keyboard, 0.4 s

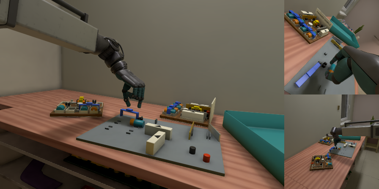R -20 163 676, 0 100 0, 95 0 -30, 12, tips 15 26 122, 15 69 123, 6 36 87, -9 32 79, -18 32 70. Base. Camera 244, 1 18 98, 100 -6 0

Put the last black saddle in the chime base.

> d18 f18 s7 e1 x1
